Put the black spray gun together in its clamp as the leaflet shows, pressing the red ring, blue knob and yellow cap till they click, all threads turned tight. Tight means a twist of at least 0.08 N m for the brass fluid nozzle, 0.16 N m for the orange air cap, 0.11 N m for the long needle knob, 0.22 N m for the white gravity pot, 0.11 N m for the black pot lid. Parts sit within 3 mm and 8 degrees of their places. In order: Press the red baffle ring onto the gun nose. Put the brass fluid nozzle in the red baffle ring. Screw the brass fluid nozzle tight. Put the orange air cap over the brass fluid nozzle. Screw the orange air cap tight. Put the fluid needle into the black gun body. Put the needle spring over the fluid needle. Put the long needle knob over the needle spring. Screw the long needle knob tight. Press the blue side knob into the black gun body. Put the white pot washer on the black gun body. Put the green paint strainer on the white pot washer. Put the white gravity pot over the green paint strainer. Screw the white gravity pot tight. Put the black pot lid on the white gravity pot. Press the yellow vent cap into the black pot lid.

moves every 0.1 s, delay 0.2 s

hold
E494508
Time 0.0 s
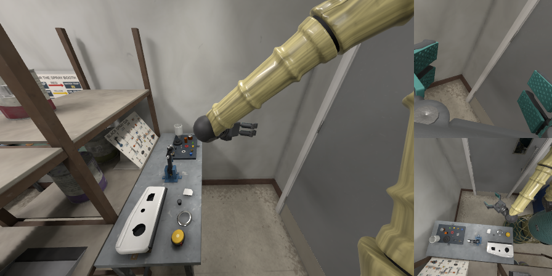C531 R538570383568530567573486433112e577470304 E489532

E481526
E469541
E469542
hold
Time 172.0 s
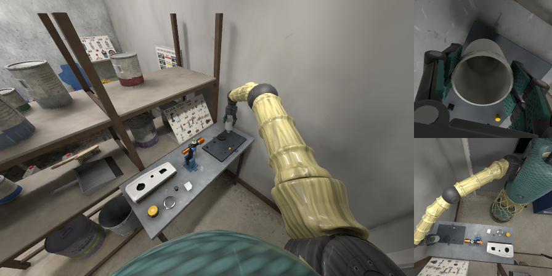C542 R546667486499600500586500448065e555558377 E481542

R472474467500490499500
R467472461500489500500
R465471459499488500500
R465472459499488500500
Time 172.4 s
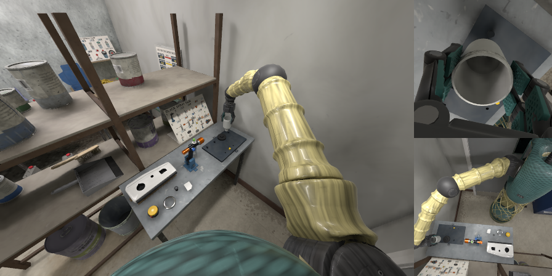C542 R537658476500600501591500458065e554536371 E481542

R464473459499488500500e490455481
R464473459499487500500e489458480
R464472459499487500500e490461480
R464472459499488500500
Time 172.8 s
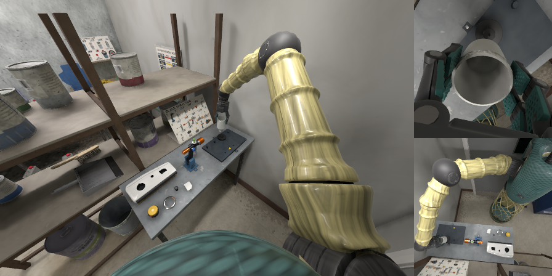C542 R522646458500600501597500475065e550515363 E481542

R465472459499488500500
R465473459498488500500
R464473459499488500500
R464473460499487500500
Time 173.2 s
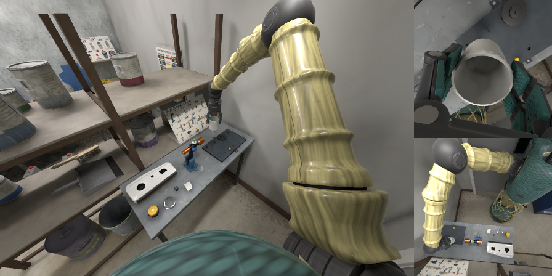C542 R508635441500600501600500493065e547500354 E481542

R464472460499487500500
R464472459499488500500e490474476
R466474460499488500500e489476476
R468476463499489500500
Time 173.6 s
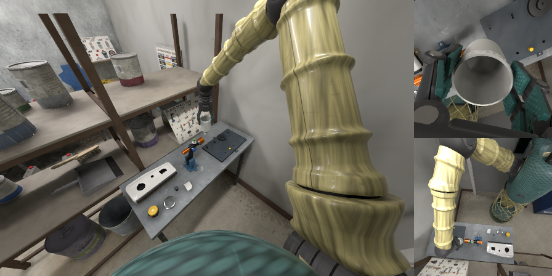C542 R493623423500600500599500512065e543488343 E481542

R472482469499491500500
R481496480499493500500
R489507489
R495508496
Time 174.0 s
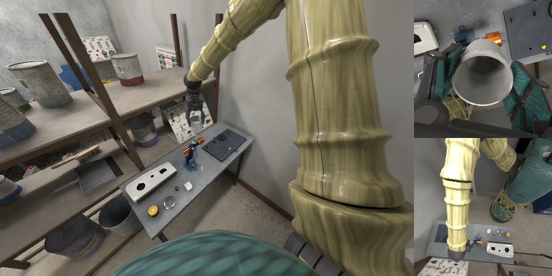C542 R480614409500600500596500527065e540481337 E481542

R499503499500499501500
R500499500
R500498500500500500500
hold
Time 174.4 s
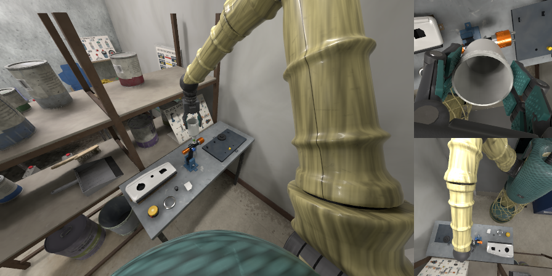C542 R478617407500600500596501529065e540482337 E481542

hold
R499501500500496500500
R499502500500492501500
R499505500
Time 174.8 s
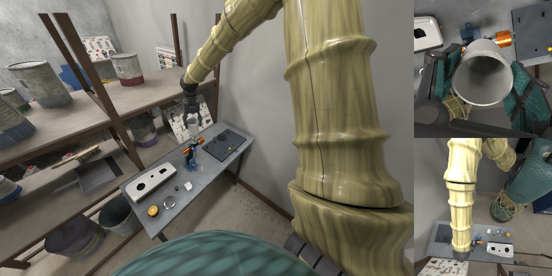C542 R478616407500600499595500530065e540482337 E481542

R500507500
R499510499
R499511499
R500512500500499500500
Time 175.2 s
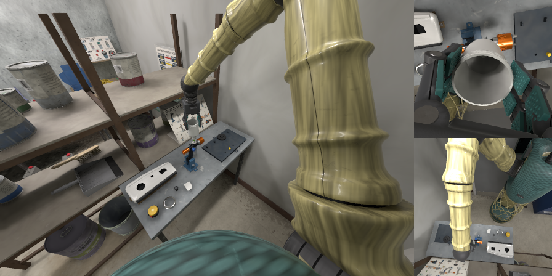C542 R478619407499600499593501536065e541484339 E481542

R500511500
R500509500
R500507499
hold
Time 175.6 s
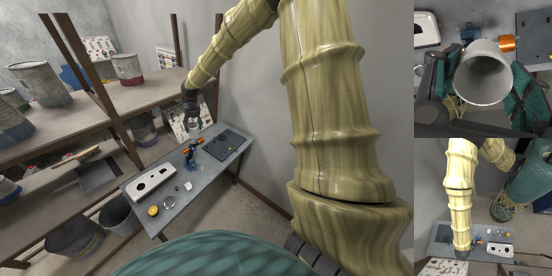C542 R478624407499600499593501537065e540486341 E481542

R500503500
hold
hold
R500503500500523500500e479494492
R500503499500546500500
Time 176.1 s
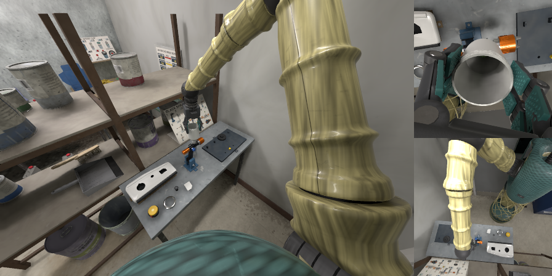C542 R478625408499600499593502537065e540487342 E481542

R499503499500555499500
R500503499500555499500
R500503499500555499500e456495481
R500502499500555499500
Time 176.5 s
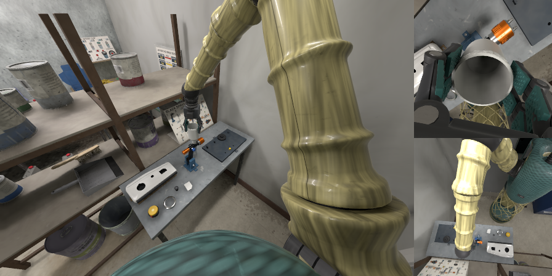C542 R478625407498600500593502464065e525482335 E481542

R500502499500555499500e454500481
R500502499500555499500
R499502499500555499500
R499502499500555499500e452509481
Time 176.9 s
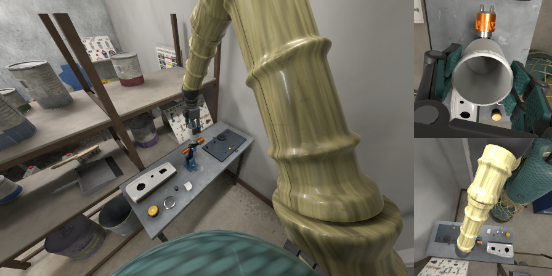C542 R478625407498600500538501408065e508481327 E481542

R499502500499552499500
R499502500499548499500e466510488
R499502500499547499500e484506496
R499502500499547499500e495503500
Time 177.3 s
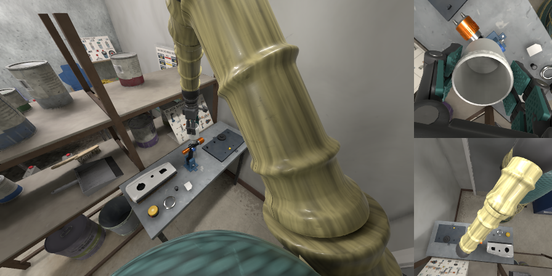C542 R478625407499600501464501407065e493484320 E481542

R499502500499546500500e496503501
R499502500499546500500e495504500
R499502500499546500500e501502503
R499502500499546500500e503501504
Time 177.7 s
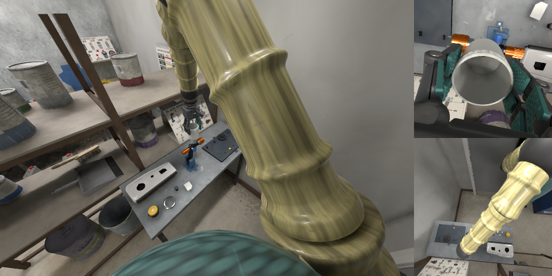C542 R478625407501600501413501451065e490485319 E481542

R499501500499546501500e501501503
R499501500499546501500e500502502
R499501500500546501500e502501503
R499501500500546501500e503500503
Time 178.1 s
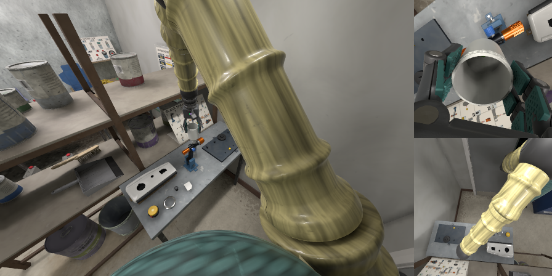C542 R478625407501600500401501517065e490485319 E481542

R500501501500546501500e507499504
R500500500500546501500e507499504
R500500500500546501500e504499502
R500500500500546501500e501500501
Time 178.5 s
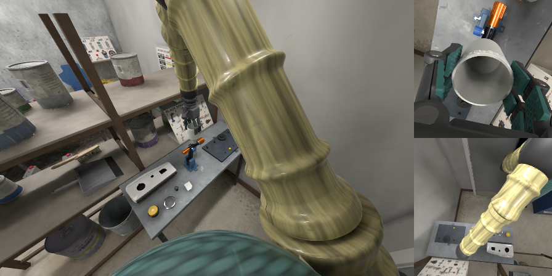C542 R478625407501600498441502581065e491485320 E481542

R500500500501545501500e501500501
R500500500501545501500e502499501
R500499500501546501500e503499501
R500499500501546500500e503499500
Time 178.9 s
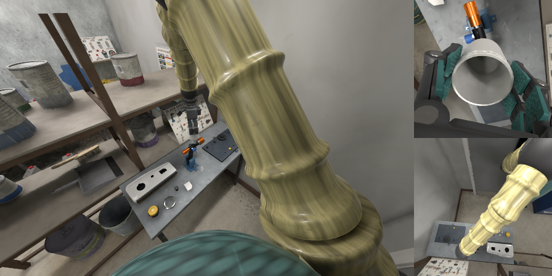C542 R478625407500600498497502600065e491486320 E481542

R500499500501545501500e501499499
R500499500501545500500e498499498
R500499500501545500500e498499498
R500498500501544500500e499499498
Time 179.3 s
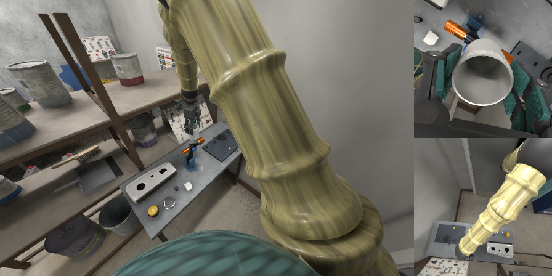C542 R478625407499600498561502579065e491485320 E481542

R500498500501539500500e501499499
R500498500501531500500e500499499
R500498500501518500500
hold
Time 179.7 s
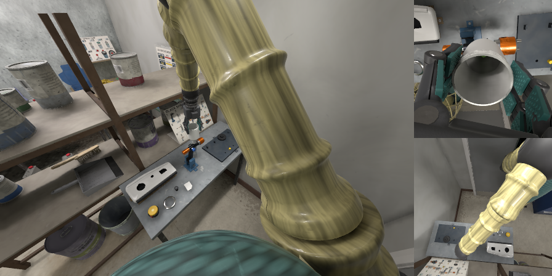C542 R478625407498600499594502534065e491485320 E481542

hold
R500498500500500499517
hold
hold
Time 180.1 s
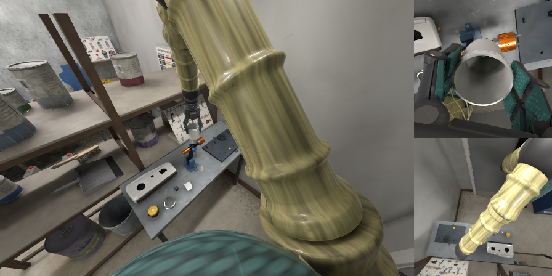C542 R478625407499600499596501528078e490485320 E481542

hold
R500501499500496500500
R500501499500477500500e518495508
R500502500501457500500
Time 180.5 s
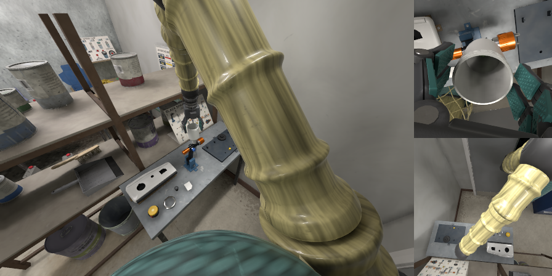C542 R478625407499600499595501530082e490485320 E481542

R500501500501447500500
R500501499500445500500e539494517
R499500500500445500500
R499499500500445500500e541499519
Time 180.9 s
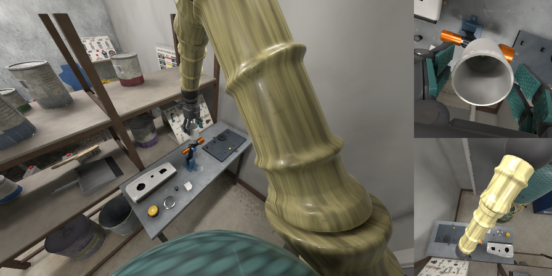C542 R478626407500600499551501586082e504482326 E481542

R500499500500445500500
R500500500500445500500
R500500499500445500500e541506519
R499500499500445500500
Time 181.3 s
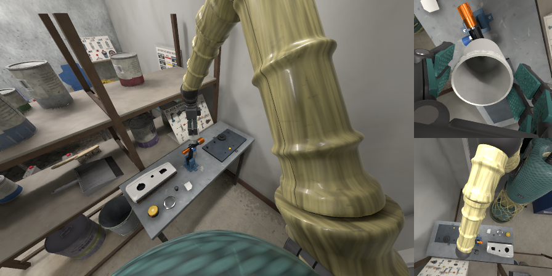C542 R478625407500600500471500596082e521482334 E481542

R500500500500446500500
R500500500500446500500e539512519
R500500500500445500500
R500500500500445500500
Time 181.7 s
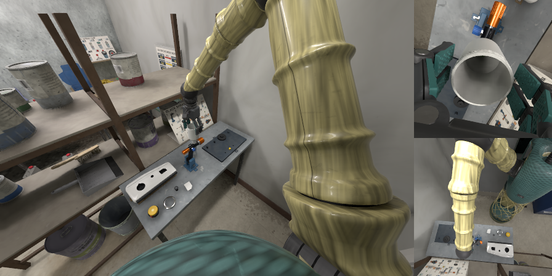C542 R478625407500600500410500543082e538486342 E481542

R500500499499446500500e536519517
R499500499499445500500
R499500500500445500500e533521516
R500500500500445500500
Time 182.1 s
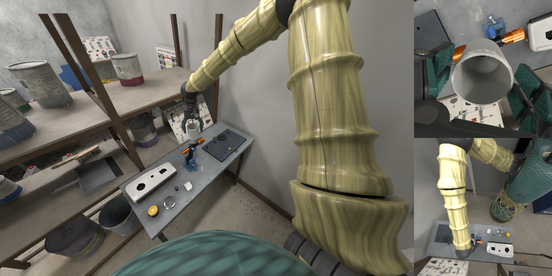C542 R478625407500600499407500463082e553494349 E481542

R500500500500446500500
R499500499500446500500e526523512
R499500499500445501500
R500500500500445500500
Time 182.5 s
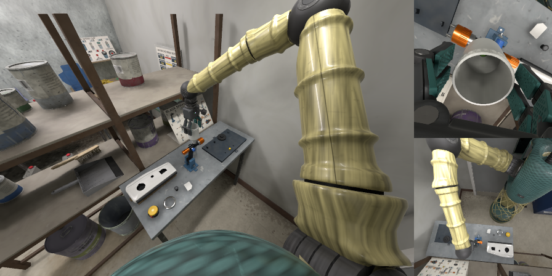C542 R478625407500600500464500407082e565503355 E481542

R500500500500445500500e519522510
R499500499500445500500
R499500499500445500500e517522509
R499500500500445500500
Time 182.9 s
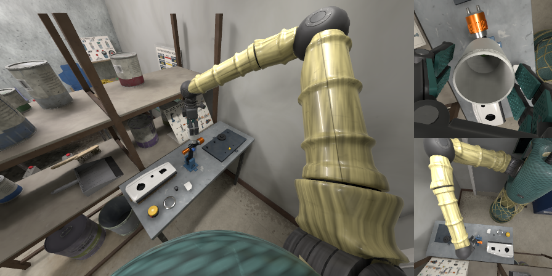C542 R478625407500600500545500411082e574513359 E481542

R500501500500446500500
R500500500500447500500e512518506
R499499499500448500500
R499500499500449500500e510517505
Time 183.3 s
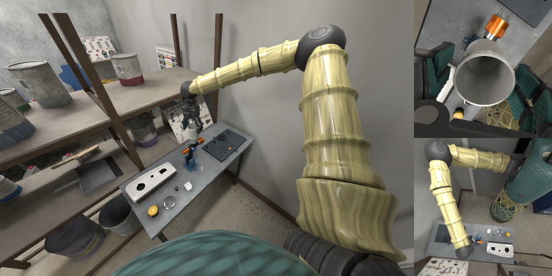C542 R478625407500600500596500471082e579521362 E481542

R500500500500455500500
R500500499500464500471
R500500500500479500500
R499500499
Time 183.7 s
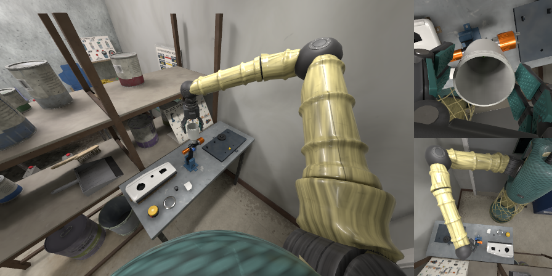C542 R478625407500600500593500537082e582526364 E481542

R499499500500499500500
R498500499500501501500
R499500499500518501500e500499500
R499500499500539500500
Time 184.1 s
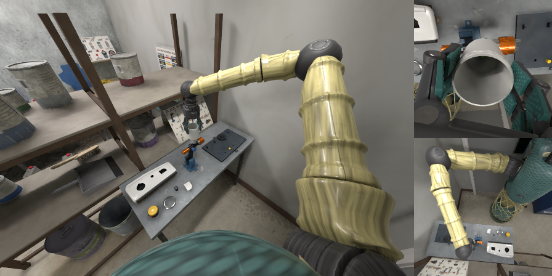C542 R478625407500600500590500543066e582526364 E481542

R498500499500551501500e493487496
R498500499500553501500
R498500499500553501500e491484495
R498500499500553501500
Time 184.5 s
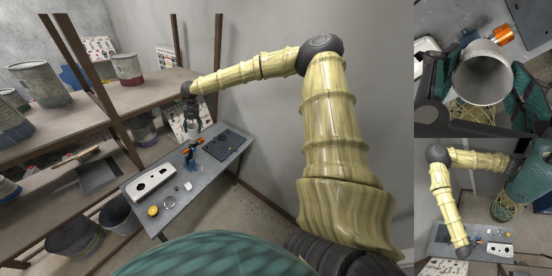C542 R478625407500600499598500478066e579521363 E481542

R498500499500554500500e489483494
R498500499500555500500
R498500500500555500500e485480492
R498500500500556500500
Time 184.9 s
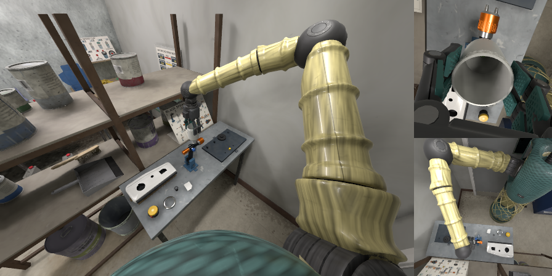C542 R478626407500600499552499415066e574514360 E481542

R498500500500556500500e481479490
R498500500500556499500
R498500500500556499500e477478489
R498500500500556500500
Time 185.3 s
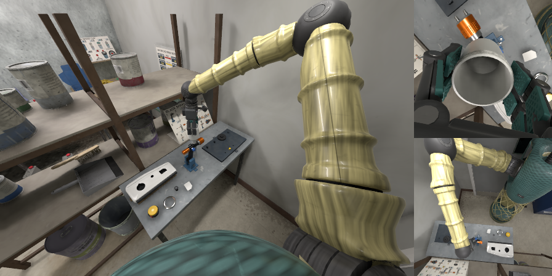C542 R478625407500600499472499404066e566505356 E481542

R498500500500555500500
R498500500500555500500e471479486
R498500500500556500500
R499500501500556500500e467481485
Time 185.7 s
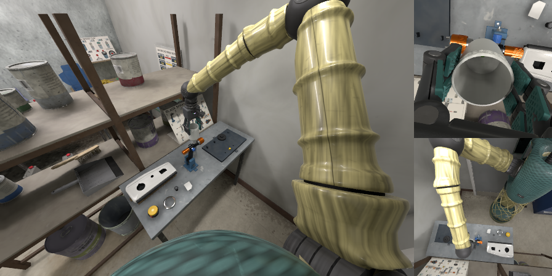C542 R478626407500600499411499455066e556495350 E481542

R499500501500556500500
R499500501500556499500e463483483
R499500501500556499500
R499500500500556499500
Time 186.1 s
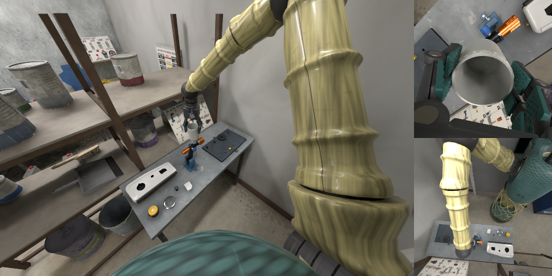C542 R478626407499600499407500536066e542488344 E481542

R499500500500555499500e459489482
R499500500500555499500
R500500500500555499500
R500500500499555499500e458497482
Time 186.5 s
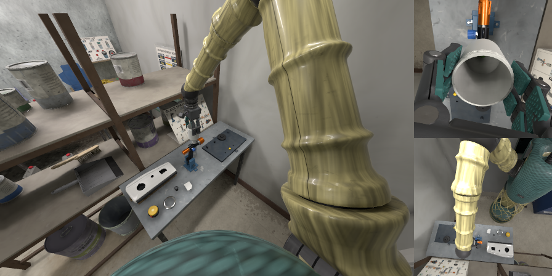C542 R478626407499600500464500593066e525483336 E481542

R500500500499555499500
R500500500499555499500e459502483
R500500500499555499500
R500500500499555499500e460506483
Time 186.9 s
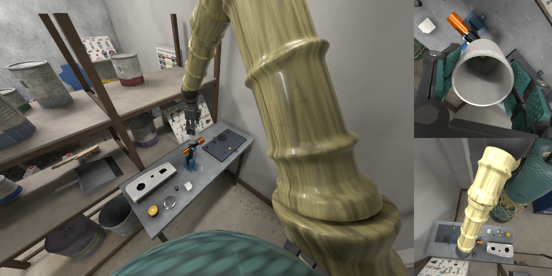C542 R478626407499600500544500590066e508482328 E481542

R500500500500549499500
R500500499500539499500
R500500499500526499500
hold
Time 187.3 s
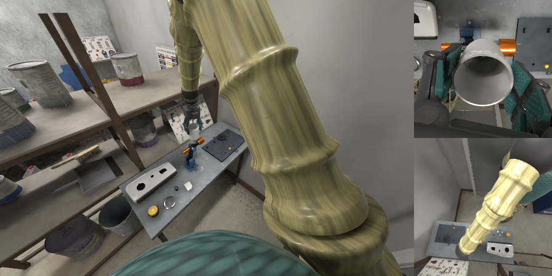C542 R478626407499600499594501533066e493485321 E481542

R500500499500502499500
hold
hold
R499500499500500500516
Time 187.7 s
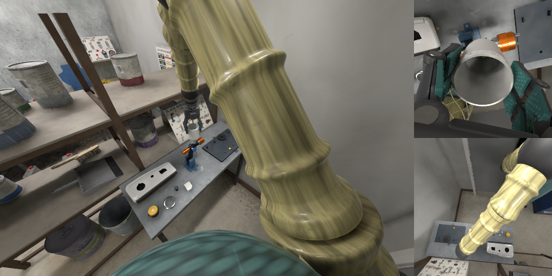C542 R478626407500600499596501528066e491485320 E481542

hold
hold
hold
R500499500500487500500
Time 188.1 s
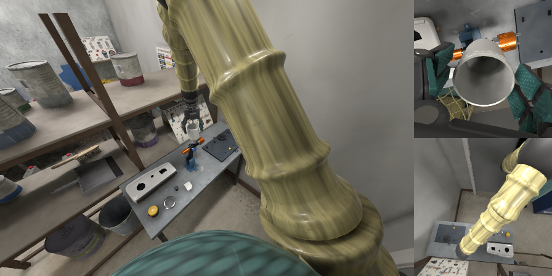C542 R478626407500600499596501528082e491485320 E481542

R500500500500466500500e525493511
R501500500500451500500
R501500500500447500500e539493517
R500500500500446500500
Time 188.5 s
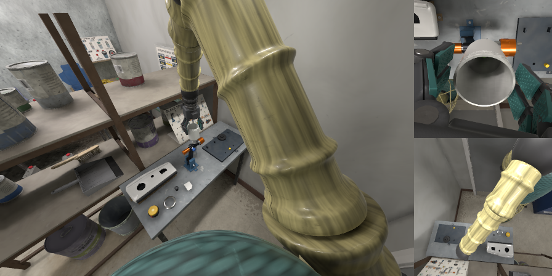C542 R478626407500600499576501565082e499483324 E481542

R499499500500447500500
R500499500500447500500e540500518
R500500500500447500500
R501500500500447500500
